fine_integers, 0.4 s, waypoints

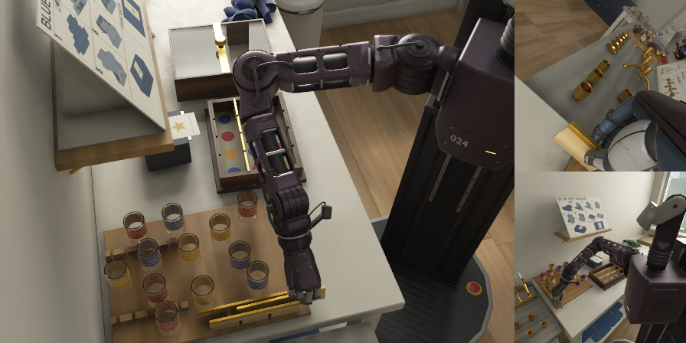R 462 -185 53, 5 5 -100, 72 70 7, 0, tips 13 34 104, 18 47 104, 3 47 106, -8 34 56, -18 33 50. Base. Camera 956 -32 1102, -54 -29 -79, -48 88 0
46245,-18460,5330,12125,28709,1009,38,1284,3423,10435,1802,4723,10382,260,4720,10589,-822,3356,5551,-1797,3271,5026,0,0,0

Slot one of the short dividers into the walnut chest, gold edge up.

45933,-18671,11948,12105,28697,1013,0,1375,4634,9945,1695,4084,10063,318,4160,10319,-860,3358,5536,-1778,3271,5036,19,-10,6
